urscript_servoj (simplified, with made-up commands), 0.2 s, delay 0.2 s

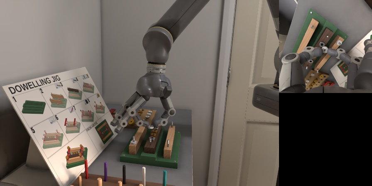R joints -12 26 -19 115 5 42 -34, 559 -33 962, 7 1 -100, 99 11 7, 11, tips 0 -19 158, 30 113 166, 0 15 160, -30 114 166. Torso joints 798. Base. Camera 743 673 1243, -20 -95 -23, -98 20 2
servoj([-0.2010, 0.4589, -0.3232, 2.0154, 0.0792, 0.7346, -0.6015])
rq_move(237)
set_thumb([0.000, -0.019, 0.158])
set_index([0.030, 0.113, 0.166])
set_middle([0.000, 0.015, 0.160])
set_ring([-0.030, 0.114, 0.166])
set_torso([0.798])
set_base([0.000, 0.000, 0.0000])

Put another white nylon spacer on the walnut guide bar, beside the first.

servoj([-0.2538, 0.4679, -0.3161, 2.0023, 0.0764, 0.7293, -0.5358])
rq_move(255)
set_thumb([0.000, -0.017, 0.157])
set_index([0.030, 0.114, 0.165])
set_middle([0.000, 0.011, 0.159])
set_ring([-0.030, 0.114, 0.165])
set_base([0.000, 0.000, 0.0003])
